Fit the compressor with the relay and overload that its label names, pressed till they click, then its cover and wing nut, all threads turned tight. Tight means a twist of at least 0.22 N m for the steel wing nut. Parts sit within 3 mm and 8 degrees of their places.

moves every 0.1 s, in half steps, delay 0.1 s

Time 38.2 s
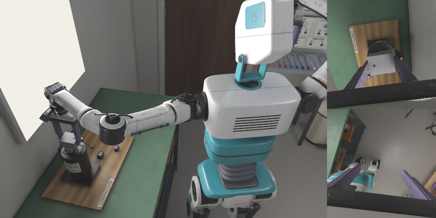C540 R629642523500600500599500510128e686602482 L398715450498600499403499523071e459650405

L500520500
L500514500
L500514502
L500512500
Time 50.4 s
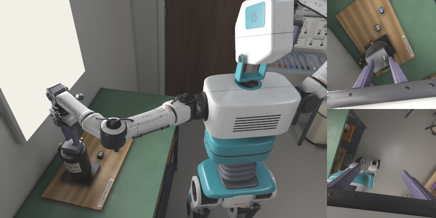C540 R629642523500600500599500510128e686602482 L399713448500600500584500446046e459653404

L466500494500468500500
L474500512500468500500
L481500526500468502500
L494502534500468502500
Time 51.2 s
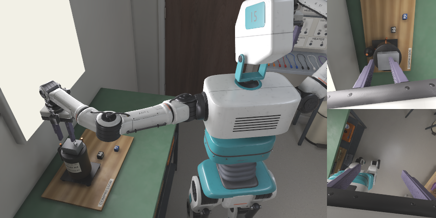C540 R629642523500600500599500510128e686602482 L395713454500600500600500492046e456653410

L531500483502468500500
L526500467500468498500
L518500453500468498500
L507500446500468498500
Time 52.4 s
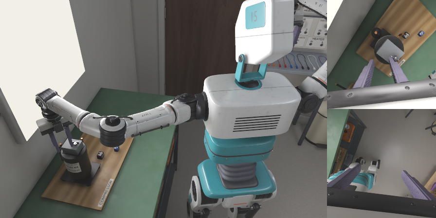C540 R629642523500600500599500510128e686602482 L393713443500600500579500561046e458651407

L515500524500468500500
L529500515502468500500
L539500507502468500500e517502473
L546500490500468500500
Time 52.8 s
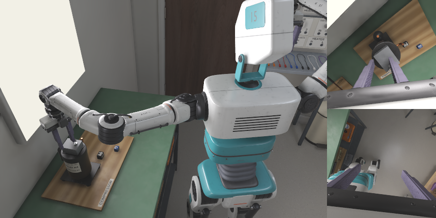C540 R629642523500600500599500510128e686602482 L397714447500600500562500579045e460651404

L545500476500468500500
L539500464500468498500
L525498463500468498500
L506500466500470498500
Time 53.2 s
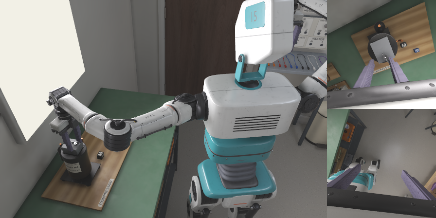C540 R629642523500600500599500510128e686602482 L406713443499600500540500591046e466649396

L491502471500470498500
L477500476498468500500
L466500488498466500500e483502519
L466500504500468500500e478506523
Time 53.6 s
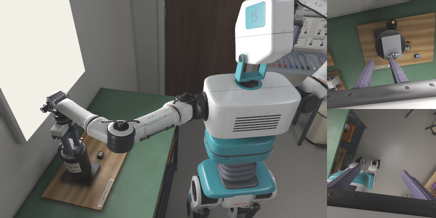C540 R629642523500600500599500510128e686602482 L404713438500600500518500598046e466649397

L470502515500468500500
L484502525500468500500
L499500531500468502500
L515498530500468502500
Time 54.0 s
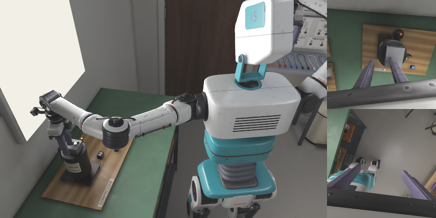C540 R629642523500600500599500510128e686602482 L399714441501600500493500600045e462649401

L531500532500468500500
L544500523500468500500
L552500515502470500500e521500474
L547500501502470500500
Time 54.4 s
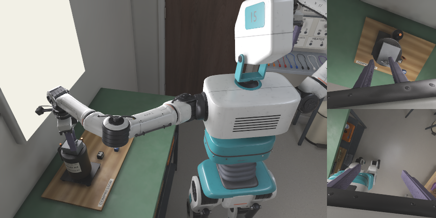C540 R629642523500600500599500510128e686602482 L406714446500600499468500595046e465648398

L536500488500468498500
L522500477500468498500
L509500469500468498500
L491500467500468498500
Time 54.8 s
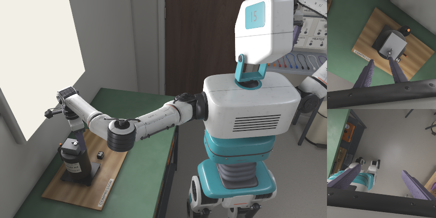C540 R629642523500600500599500510128e686602482 L412714444499600500447499585046e470646393

L478500470498468500500
L470502480498468500500
L468502496500468500500e484506515
L474500514500468500500
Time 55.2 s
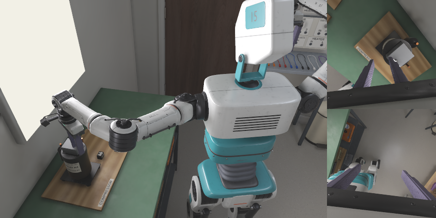C540 R629642523500600500599500510128e686602482 L408714439500600500428500569046e468646395

L481500526500468502500
L493500537500468502500
L504500544500470500500
L507500532500482500500
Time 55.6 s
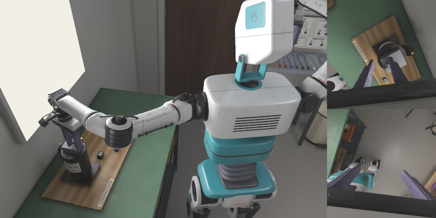C540 R629642523500600500599500510128e686602482 L405714444500600500413501549045e464645399

hold
hold
hold
hold
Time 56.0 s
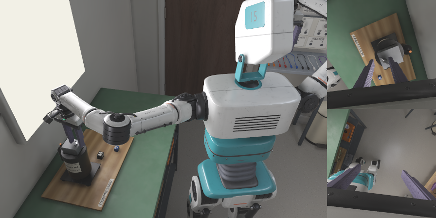C540 R629642523500600500599500510128e686602482 L406714448500600500411500545046e464645400

hold
L500500498
L501500496
hold
hold
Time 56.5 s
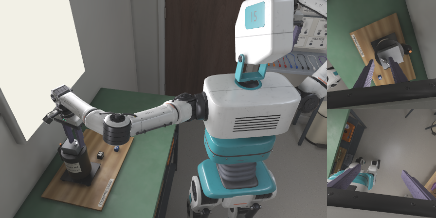C540 R629642523500600500599500510128e686602482 L406714448500600500411500545046e464645400

L500500498
hold
L495502503500490500500
L486504507500470500500
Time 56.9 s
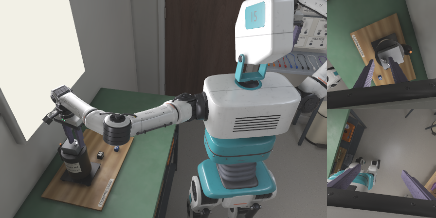C540 R629642523500600500599500510128e686602482 L406714447500600500410500544046e464645400

L486504507500452500500
L493504504500436500500e494500507
L498504501500428500488
L500504500500426500500
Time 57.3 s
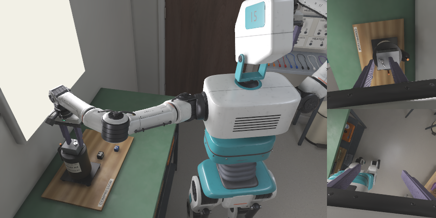C540 R629642523500600500599500510128e686602482 L404715448500600500400500505046e462644402

L500504500500442500461
L500502500500472500500
L500500500
hold
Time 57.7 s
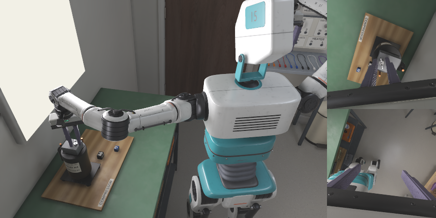C540 R629642523500600500599500510128e686602482 L404715448501600500404500472014e463643402

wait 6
L500498502
hold
hold
L500498500500516502500
L500498500500538502500e501510494
